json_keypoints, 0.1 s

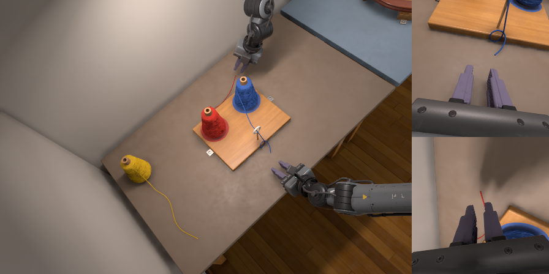R 355 -514 68, 35 -22 -91, -52 77 -38, 17. L 499 -107 26, 8 -82 -57, -100 -9 -1, 26. Base. Camera 734 125 1056, -9 -43 -90, -81 56 -19
{"right": {"points": [313.5, -487.5, 177.1, 364.5, -528.5, 74.8, 345.5, -500.3, 60.7]}, "left": {"points": [488.9, -9.1, 94.5, 475.7, -109.1, 25.6, 521.5, -104.8, 25.9]}, "base": [0.0, 0.0, 0.000]}

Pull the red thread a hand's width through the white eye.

{"right": {"points": [325.1, -491.6, 175.0, 372.0, -528.0, 69.1, 352.2, -499.5, 57.0]}, "left": {"points": [488.4, -3.7, 101.5, 475.3, -103.7, 32.6, 521.0, -99.4, 32.9]}}
